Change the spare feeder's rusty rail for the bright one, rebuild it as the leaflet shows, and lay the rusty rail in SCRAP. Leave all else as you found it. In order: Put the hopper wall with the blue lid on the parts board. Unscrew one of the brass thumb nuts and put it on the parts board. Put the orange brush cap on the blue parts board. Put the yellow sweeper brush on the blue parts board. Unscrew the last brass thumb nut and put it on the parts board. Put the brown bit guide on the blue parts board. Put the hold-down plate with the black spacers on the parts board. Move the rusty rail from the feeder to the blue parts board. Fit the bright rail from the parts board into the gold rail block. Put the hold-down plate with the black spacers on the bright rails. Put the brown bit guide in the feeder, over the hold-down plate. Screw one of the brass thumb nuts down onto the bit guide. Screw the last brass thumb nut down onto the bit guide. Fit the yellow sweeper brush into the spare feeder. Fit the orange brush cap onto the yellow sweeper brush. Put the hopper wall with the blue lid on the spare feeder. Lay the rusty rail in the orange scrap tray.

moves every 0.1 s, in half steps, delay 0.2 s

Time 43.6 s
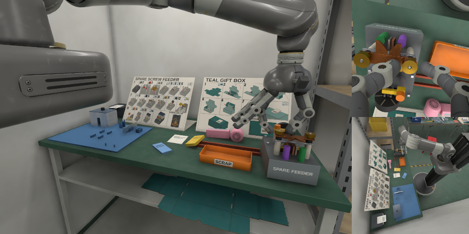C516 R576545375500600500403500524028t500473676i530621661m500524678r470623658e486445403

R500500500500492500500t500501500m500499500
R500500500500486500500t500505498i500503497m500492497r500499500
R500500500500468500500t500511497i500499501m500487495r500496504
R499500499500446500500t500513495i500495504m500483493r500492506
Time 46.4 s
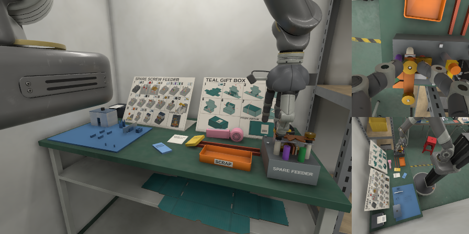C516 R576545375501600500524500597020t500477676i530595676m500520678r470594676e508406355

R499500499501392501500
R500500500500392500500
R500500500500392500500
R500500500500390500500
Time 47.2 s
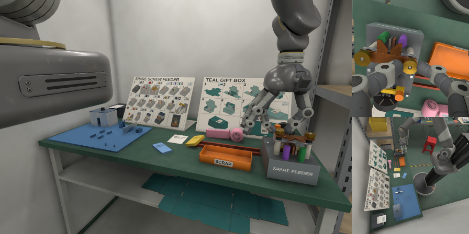C516 R576545374500600499401500511020t500477676i530595676m500520678r470594676e515407338

hold
hold
R497500500500504500500t500507498i500499500m500489496
R499500501500508500500t500501500i500499500m500498500e503502491
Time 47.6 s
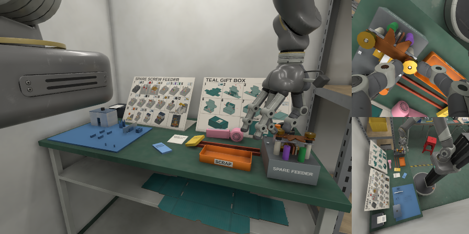C516 R576545374500600500402500479020t500477676i530595676m500520678r470594676e516407336

R499500501500518500500t500499500i500501500m500501500e504504487
R500500500500532500500t500498500i500501500m500503500
R500500500500566500500t500497500m500504500
R499500501500598500500t500497500m500504500
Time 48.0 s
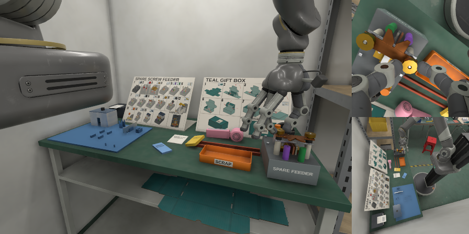C516 R576545374500600500401500489023t500475676i530596676m500521678r470594676e516407335

R499500501500610500500i500503498m500504500r500504498
R500500500500612500500i500514492r500514493
R501500499500614500500
R500498500500614500500i500515491r500517490
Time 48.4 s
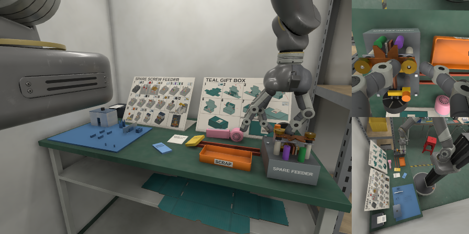C516 R576545375500600500413500550029t500472676i530596676m500525678r470595676e514406340

R501498501500612500500i500513492r500514490
R501500501500612500500i500511492r500514490
R501502499499612501500i500510492r500510492
R501500499499612501500r500506495
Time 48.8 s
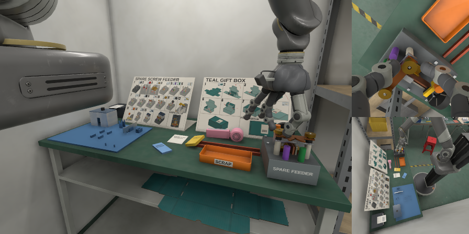C516 R576545375500600500495500600031t500472676i530617664m500526678r470616664e510406351

R500500500500612500500i500508493r500503497
R500500500499612499500i500505496
R499500499499612499500i500505496
R500500500500612500500
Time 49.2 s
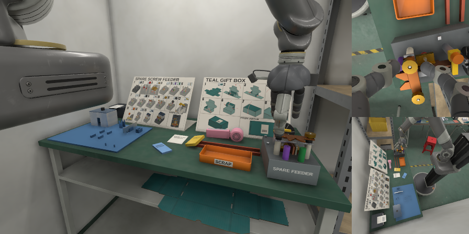C516 R576545375500600500574500567031t500472676i530622660m500526678r470624658e506408360

R499500499500612500500e481516548
R500500497500612500500
R500500500500612500500i500502498
R500502500500612500500
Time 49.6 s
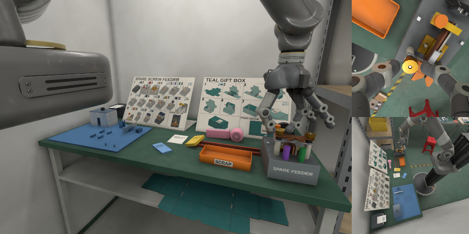C516 R576545374500600500599500486031t500472676i530623658m500526678r470624657e502411370

R500500500499612499500
R499500499499612499500
R497500500500612500500
R499500499500610500500
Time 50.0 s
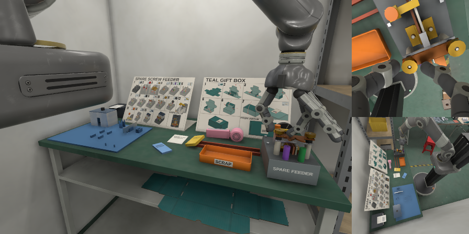C516 R576545374500600500552500415031t500472676i530623659m500526678r470624657e497416380

R500502500500606500500
R499502501500604500500e477550550
R499500499499606499500
R499500501499610499500
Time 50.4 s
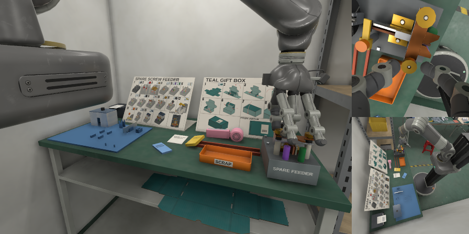C516 R576545374500600500480500402031t500472676i530623659m500526678r470624657e494422387

R499500501500610500500
R500502500500608500500
R500502500500606500500
R500500500500606500500
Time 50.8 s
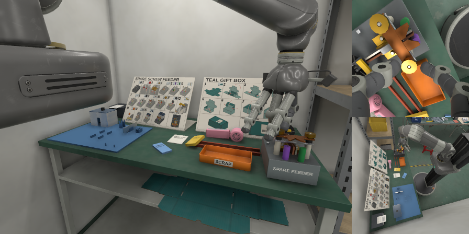C516 R576545374500600500408500460031t500472676i530623659m500526678r470624657e488436399

R500500500500578500500
R500502500500532500500
hold
hold
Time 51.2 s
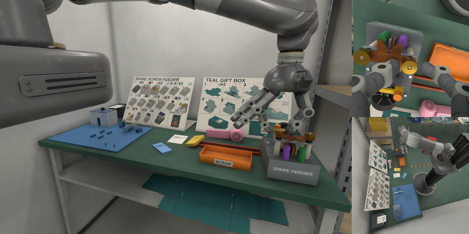C516 R576545375500600500403500524031t500472676i530623659m500526678r470624657e487443402

Rt500502500i500502498m500499500
R500500500500498500500t500506500m500494500
R500498500500496500500
R500498500500494500500t500506500m500494500
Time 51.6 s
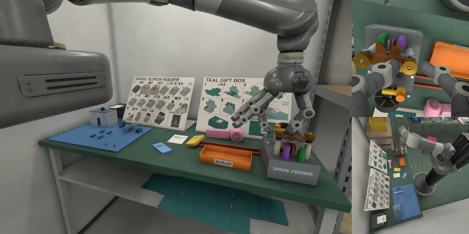C516 R576545375500600500403500525030t500473676i530622659m500526678r470624657e487443402

R500500500500494500500t500500499m500494500
R500500500500490500500m500498500
R499500501500482500500t500506498i500502498m500493497r500499502
R500500500500464500500t500511497i500498501m500487495r500494505e501488496
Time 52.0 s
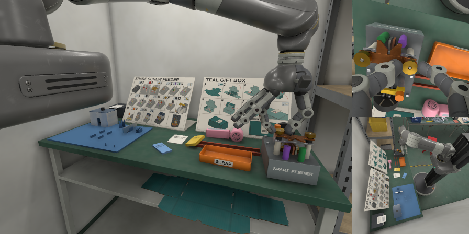C516 R576545374500600500402500520022t500475676i530622660m500520679r470624657e487442402

R500500497500442500500t500515496i500494505m500483493r500493506
R499500499500418500500t500513496i500492506r500492506
R499500499500398500500i500494505m500483493r500492506
R499500499500392500500i500495503r500492506
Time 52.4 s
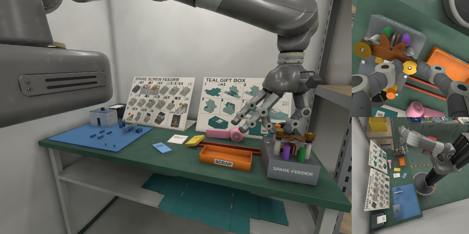C516 R576545374500600500401500484019t500477676i530616665m500519678r470619661e488437399

R499500499500390500500i500498501r500492505
R499500499499390501500i500498501r500492505
R499500499499392501500i500494503r500492505
R499498499500392500500i500494504r500492505
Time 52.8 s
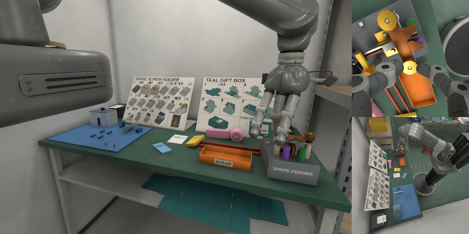C516 R576545374500600500446500416018t500477676i530609670m500519678r470610668e492426392

R499498499500390500500i500494503r500492505
R499500499500390500500i500495503r500492504
R500500500500392500500i500497501
R500500500499392501500i500497501r500496502
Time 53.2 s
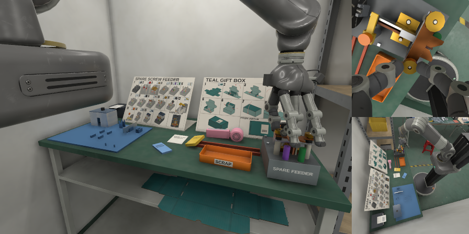C516 R576545374501600500527500404018t500477676i530602673m500519678r470600674e496418382

R499500499499390501500e519478460
R500500500501390501500i500496502r500498501
R500498500501392501500
R500500500500392500500
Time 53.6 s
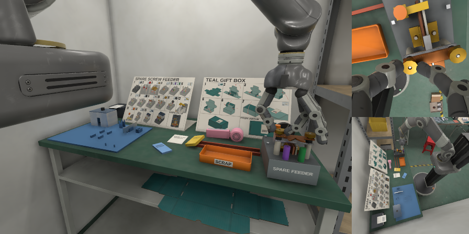C516 R576545375500600500591500458018t500478676i530598675m500519678r470596676e501412373

R500500500500390500500
R500498500500390500500
R500500500500392500500
R500500500500392500500
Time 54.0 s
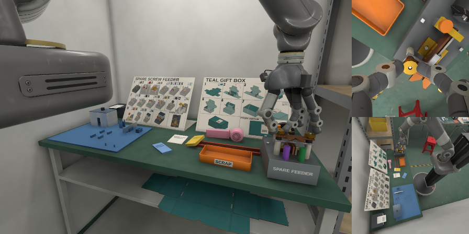C516 R576545375500600500592500540018t500478676i530596676m500519678r470595677e505408363

R500498500500392500500
R500500500500392500500e515496467
R499500501500392500500
R499498501500390500500
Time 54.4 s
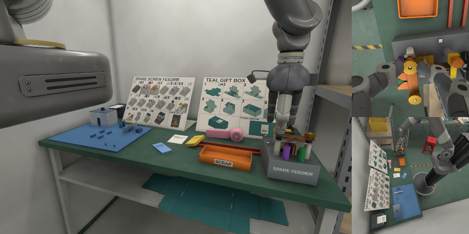C516 R576545375500600500530500595018t500478676i530596676m500519678r470594677e508406354

R499500501499390501500
R499500501499392501500
R497500500501392501500
R499500499501392501500
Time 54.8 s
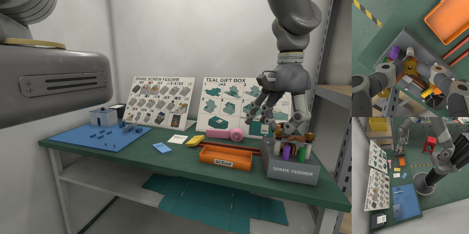C516 R576545375500600499448501586018t500478676i530596676m500519678r470594677e512406346

R499500499500392500500
R497500500500392500500
R497500500500398500500
R499500499501438501500
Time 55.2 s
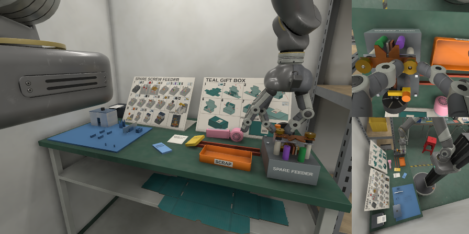C516 R576545374500600500404500528018t500478676i530596676m500519678r470594677e514406339

R497500500501480501500
hold
hold
R497500500500504500500t500509497i500499500m500487495
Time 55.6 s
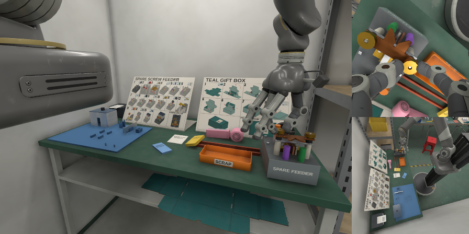C516 R576545374500600500402500479018t500478676i530596676m500519678r470594677e517407334

R497500500500508500500t500503499m500495498
R497500500500518500500t500499500i500501500m500501500e501502496
R499500501500534500500t500498500i500501500m500502500
R499500501500568500500t500497500m500503500
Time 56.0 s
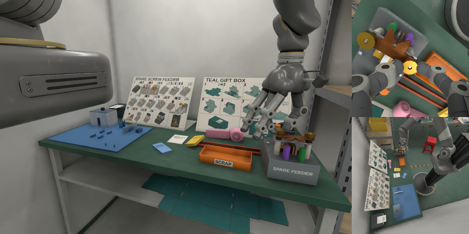C516 R576545374500600500402500483020t500477676i530595676m500520678r470594677e517407333

R499500501500598500500t500496500m500504500
R500500500500612500500t500496500i500514492m500505500r500515492
R500500500500614500500t500497499i500521487r500517491
R500500500500612500500t500499500i500520487m500502500r500517490
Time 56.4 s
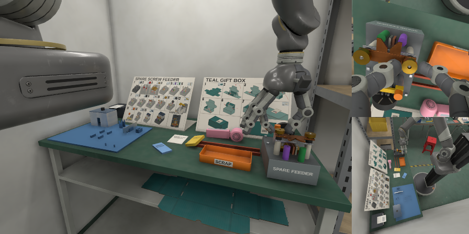C516 R576545375500600500408500540027t500473676i530596676m500523678r470595676e514406339

R500500500500612500500i500515489r500516489
R503498500500612500500t500501500i500510492r500513490
R503498500500612500500i500507494r500510492
R500500500500612500500r500505496
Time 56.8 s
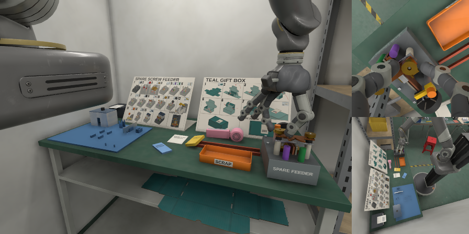C516 R576545375500600500463500593032t500471676i530617663m500526678r470614666e512406346

R500500500500612500500i500502498r500504496
R500500500500612500500r500503497
R500500500500612500500
R499500499500612500500
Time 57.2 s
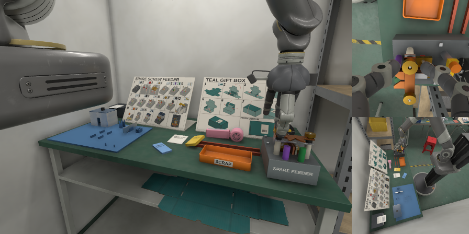C516 R576545375500600500557500582032t500471676i530624657m500526678r470623658e507407357

R500500497500612500500
R501500499500612500500
R500502500500612500500
R500502500500612500500
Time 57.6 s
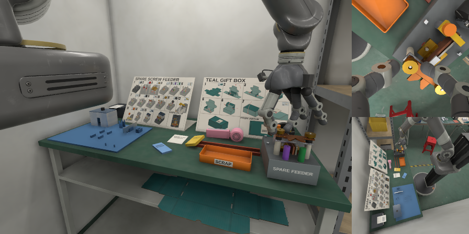C516 R576545374500600500600500508032t500471676i530624657m500526678r470625657e503409366

R499500499500612500500
R499500499500612500500
R500500500500612500500e477530553
R497500500500612500500
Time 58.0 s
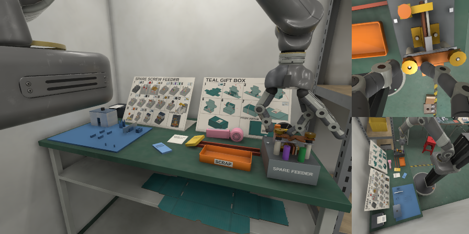C516 R576545374500600500570500428032t500471676i530624657m500526678r470625657e499413375

R499500501499612499500
R499502499497612500500
R499502499500610500500
R500500500500608500500e478548546
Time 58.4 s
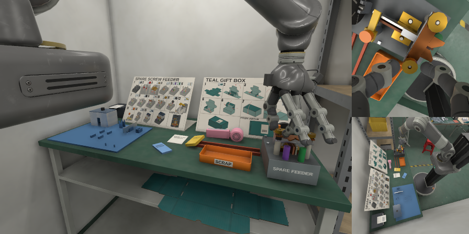C516 R576545374500600500489500401032t500471676i530624657m500526678r470625657e494421387

R500500500500604500500
R500502503500604500500
R500502500500604500500
R500500500500606500500
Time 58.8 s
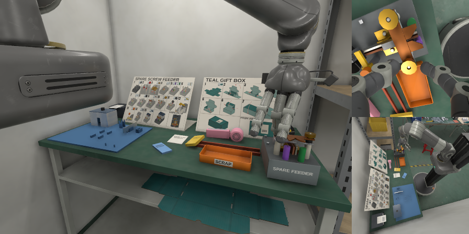C516 R576545374500600500425500434032t500471676i530624657m500526678r470625657e491429394

R500500500500606500500
R500502500500576500500
R500502500500532500500
hold
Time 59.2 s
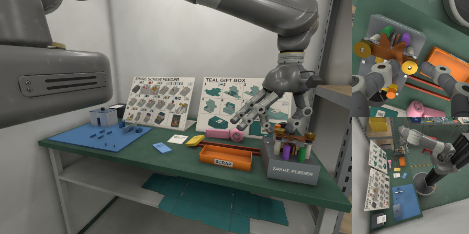C516 R576545375500600500402500518032t500471676i530624657m500526678r470625657e487441401

hold
Rt500505500m500495500
R499500499499496501500
R499500499499494501500t500505500m500495500
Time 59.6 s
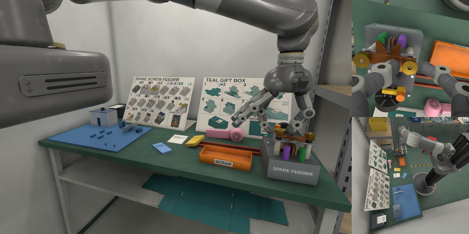C516 R576545375500600500403500525032t500471676i530624657m500526678r470625657e487442402

R500500500500492500500t500501500m500495500
R500500500500490500500m500495500
R500500500500484500500t500504499m500496499
R500500500500464500500t500509497i500496504m500490496r500495505
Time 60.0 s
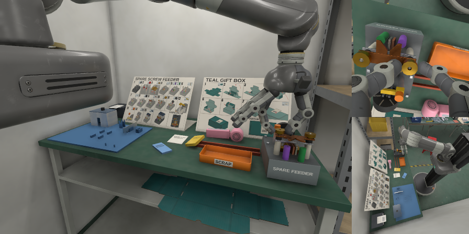C516 R576545375500600500402500520023t500475676i530624657m500521678r470625657e487441401

R500500500500440500500t500513496i500493506m500484493r500493506
R500498500500418500500t500513495i500493506m500483493r500493506
R499498499500400500500i500492506r500492506
R499498499500392500500t500512496i500492506r500492506
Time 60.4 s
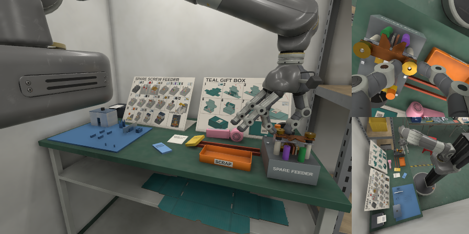C516 R576545374500600500400500492020t500476676i530622660m500519678r470621660e488437399

R499498499500388500500i500492506r500492506
R499498499500386500500i500492505r500492505e518458464
R499498499501386501500i500492505r500492505
R499498499500386500500i500492505r500493505
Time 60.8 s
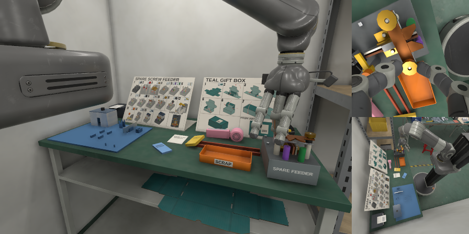C516 R576545374500600500437500422019t500477676i530612667m500519678r470612667e492427392

R499498499500388500500i500492505r500492504
R499498499500388500500i500493504r500495502
R500498500500386500500r500500499
R499498499501386501500r500497501
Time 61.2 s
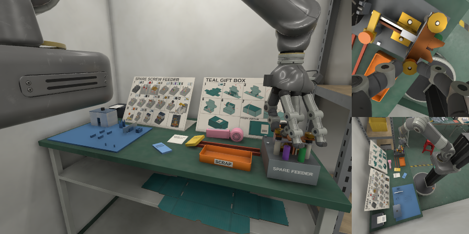C516 R576545374500600500531500405019t500477676i530602673m500519678r470601674e497416380

R499498499500388503500i500498501r500494502
R500498500499388501500
R500498500500386500500
R500498500500386500500
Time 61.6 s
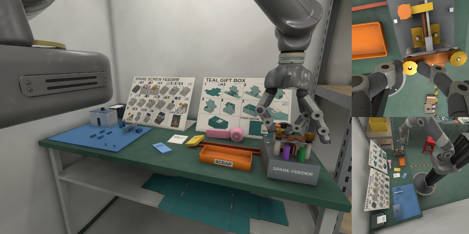C516 R576545374500600500593500464019t500477676i530598675m500519678r470597675e502411370

R499498499501388501500
R500498500501388501500
R499498501500388500500
R499498501500388500500e514492466
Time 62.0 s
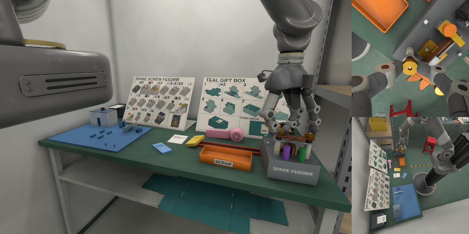C516 R576545375500600500587500550019t500477676i530598676m500519678r470594676e506408360

R497498500500388500500
R497498500500388500500
R499498499500386500500
R499498499499386501500
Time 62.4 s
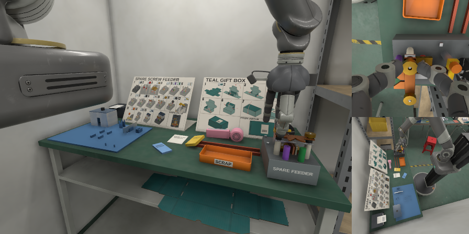C516 R576545375501600500517500599019t500477676i530598676m500519678r470594676e510406351

R497498500499388501500
R497498500501388501500
R499498499501386501500
R499498499500388500500
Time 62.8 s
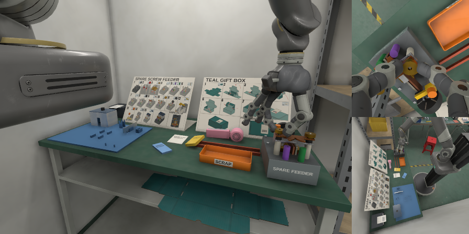C516 R576545375500600500434500575019t500477676i530598676m500519678r470594676e513406342

R499500499500390500500
R500498500500412500500
R500496500500438500500
R499496501500468500500
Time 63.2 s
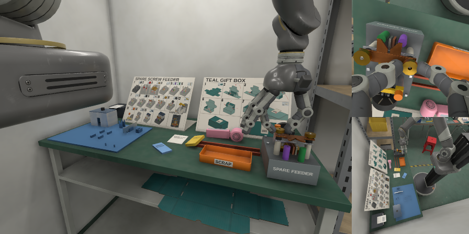C516 R576545374500600500400500500019t500477676i530598676m500519678r470594676e517407334

R500498500500490500500
R500500500
hold
hold
